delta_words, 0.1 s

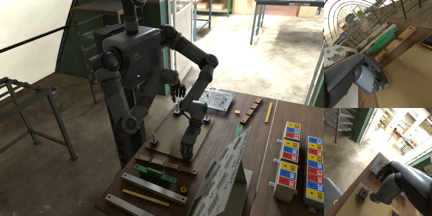R 38 755 1199, 0 100 0, 42 0 91, 44, tips 17 16 124, 26 77 125, 6 77 125, -15 77 121. L 72 854 852, 0 100 0, 47 0 88, 29, tips 17 -24 124, 26 -70 125, 6 -70 125, -14 -62 121. Base. Camera 893, -4 57 82, 100 6 0

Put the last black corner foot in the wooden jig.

R right 0t500500500i500500500m500500500r500500500 L up 2 open 2t500501500i500498500m500498500r500498500 B500500500
